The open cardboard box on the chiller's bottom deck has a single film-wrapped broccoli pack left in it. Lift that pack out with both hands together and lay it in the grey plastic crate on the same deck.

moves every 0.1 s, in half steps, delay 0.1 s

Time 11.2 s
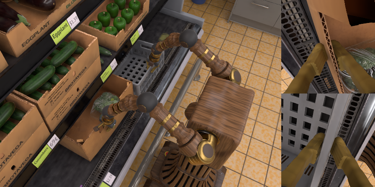C554 R528830538488599507588514454010e572718494 L462842430489599507414487550004e520730403

R510494464499498503500 L524492460
R515494437 L538492431501496502500
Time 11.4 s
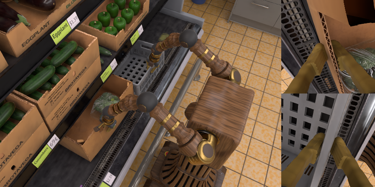C554 R528831537488599507588514454010e572718494 L463842429488599507414486549004e520730403

R521494413 L550492406501494502500
R524494399501494502500 L557492392
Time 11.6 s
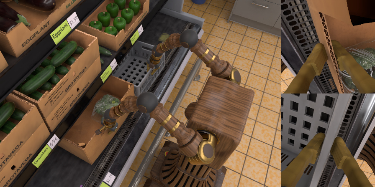C554 R529831532488599507587514454010e573717492 L465842423488599507414486549004e520727401

R523492395 L561492387500494500500
R525494394498492501500 L563492385502494499500
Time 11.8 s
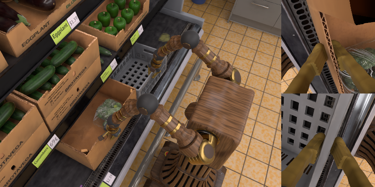C554 R530831524487599507588515454010e573714488 L470842414487599507413485547004e520723396

R526496398 L562494388502492499500
R524504414498494501500 L554504405
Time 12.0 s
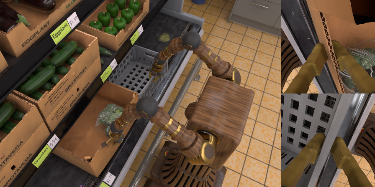C554 R532831515487599507588514455011e574712483 L475842405487599507412485546004e519719390

R523514434498494501500 L546514428
R519520461 L533520456499496498500
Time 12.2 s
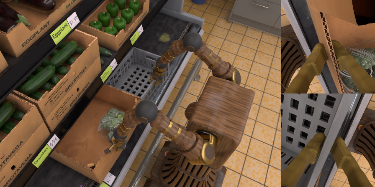C554 R534831508487599507589515456011e575710479 L479842398487599507412485544004e518717384

R517520479 L522520475
R512512489
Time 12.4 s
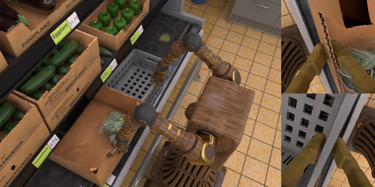C554 R535833505487599506589514457011e574710479 L481845394488599507411486544004e517718380

R508504494 L508502494
hold
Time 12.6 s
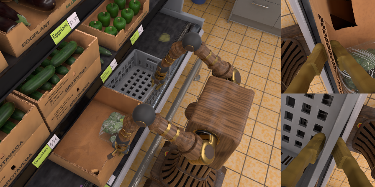C554 R536835505487599505589514457011e574711480 L482846394488599507411486544004e516719380

hold
hold
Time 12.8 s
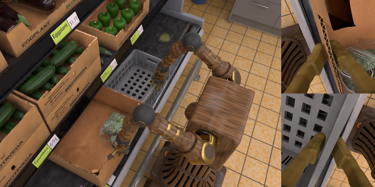C554 R536835505487599506589514457011e574711480 L482846394488599507411486544004e515719380

hold
Re484522508
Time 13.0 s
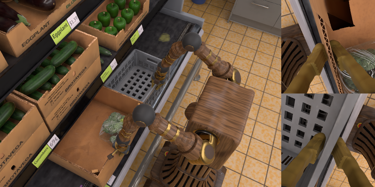C554 R536835505487599506589514457011e574711480 L482846394488599506411486544004e515719380

Re488520522
Re491520533
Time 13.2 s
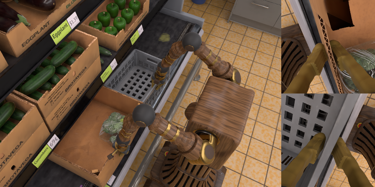C554 R536835505487599506589514457011e574711480 L482846394488599506411487544004e515719380

Re495518539
Re496520544
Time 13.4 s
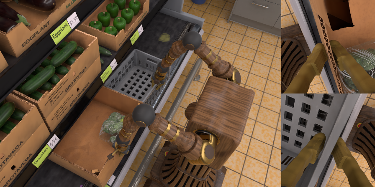C554 R536835504487599506589514457011e575711482 L482846394488599506411487544004e515719380

Re497520546
Re498520547
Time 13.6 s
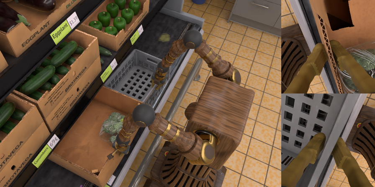C554 R536835505487599506589514457011e575711484 L482846394488599506411487544004e515719380

Re499522549
Re500524550
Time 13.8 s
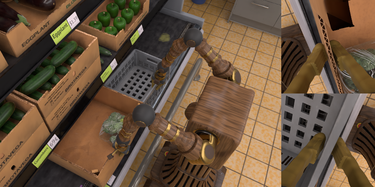C554 R536835505487599506589514457011e576711487 L482846394488599506411487544004e515719380

Re501524552
Re504526555
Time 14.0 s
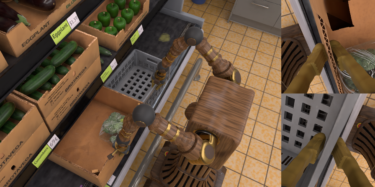C554 R536835505487599506589514457011e577711490 L482846394488599506411487544004e515719380

Re504528560
Re509530567
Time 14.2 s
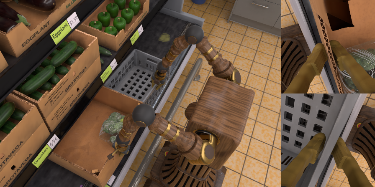C554 R536835505487599506589514457011e578711493 L482846394488599506411487544004e515719380

Re511534574
Re515540584
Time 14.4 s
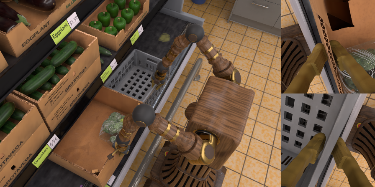C554 R536835505487599506589514457011e580711496 L482846394488599506411487544004e515719380

Re520548595
R502500496501500502540e525556606 L503498498501500502540
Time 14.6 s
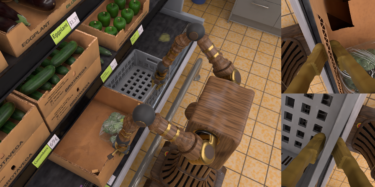C554 R536835505487599506589514457011e581712499 L482846394488599506411487544004e515719380

R504500495501500502540e527558605 L503496498501500502540
R502494499502500503540 L503494498501500502540
